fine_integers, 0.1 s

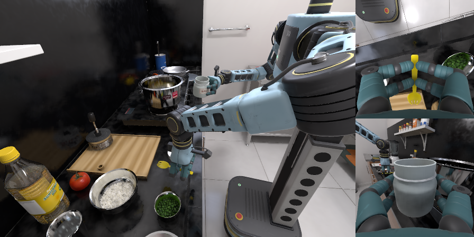R 439 -43 208, 47 88 0, 88 -47 11, 71, tips 19 -43 130, 19 45 132, -19 45 131, -19 -43 131. L 413 394 67, 0 0 -100, 6 100 0, 2, tips 19 9 108, 19 -9 108, -19 -8 109, -19 8 108. Base. Camera 291 756 535, 29 -79 -54, -95 -31 -5
43912,-4348,20794,-15333,-10353,-16340,7098,1925,-4265,13039,1857,4453,13158,-1857,4466,13149,-1857,-4338,13119,41329,39411,6742,987,31383,-5,206,1864,891,10839,1857,-934,10839,-1857,-850,10853,-1857,826,10809,0,0,0

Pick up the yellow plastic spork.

43919,-4391,20858,-14850,-11911,-17419,5656,1888,-1127,12382,1857,-273,11766,-1857,-244,11754,-1857,237,11820,40909,38502,12811,1191,31508,43,0,1866,391,10445,1857,-141,10234,-1857,-343,10491,-1857,364,10543,-1,-4,-3
